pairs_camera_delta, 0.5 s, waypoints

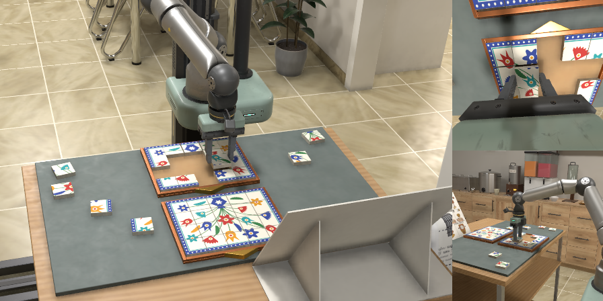R -16 15 1860, -4 84 54, -95 13 -28, 48. Base. Camera 1069, 5 -84 -54

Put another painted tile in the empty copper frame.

position x=+1 y=+8 z=+6 rotation rx=+0.0 ry=-0.1 rz=+0.0 grip=-10 | base forward=+0 left=+0 turn_left=+0.0
